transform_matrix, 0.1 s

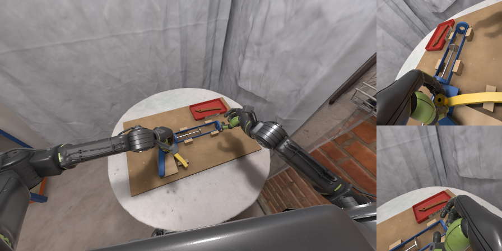R 468 -221 149, 42 62 -67, 83 -56 -1, 18, tips 17 24 106, 17 70 108, 6 44 74, -10 40 66, -22 39 59. L 431 29 63, 0 0 -100, -86 50 0, 20, tips 16 -29 124, 24 -63 126, 6 -64 125, -10 -40 60, -21 -40 54. Base. Head -9 52. Camera 96 -12 627, 61 -10 -79, -16 -99 0
right matrix: 0.378 0.828 0.416 0.468 0.549 -0.561 0.619 -0.221 0.746 -0.005 -0.666 0.149; gripper: 0.018; thumb: 0.017 0.024 0.106; index: 0.017 0.070 0.108; middle: 0.006 0.044 0.074; ring: -0.010 0.040 0.066; little: -0.022 0.039 0.059
left matrix: -0.504 -0.864 0.002 0.431 -0.864 0.504 0.001 0.029 -0.001 -0.001 -1.000 0.063; gripper: 0.020; thumb: 0.016 -0.029 0.124; index: 0.024 -0.063 0.126; middle: 0.006 -0.064 0.125; ring: -0.010 -0.040 0.060; little: -0.021 -0.040 0.054
base: 0.000 0.000 0.000
head: -0.158 0.908

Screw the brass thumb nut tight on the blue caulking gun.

right matrix: 0.378 0.827 0.415 0.468 0.548 -0.562 0.620 -0.221 0.746 -0.006 -0.666 0.149; gripper: 0.019; index: 0.016 0.070 0.108; middle: 0.006 0.044 0.073; little: -0.021 0.039 0.059
left matrix: -0.815 -0.579 0.001 0.430 -0.579 0.815 0.001 0.029 -0.001 0.000 -1.000 0.063; gripper: 0.005; thumb: 0.016 -0.046 0.119; index: 0.023 -0.054 0.123; middle: 0.006 -0.058 0.122; ring: -0.010 -0.041 0.058; little: -0.021 -0.040 0.052
head: -0.160 0.907
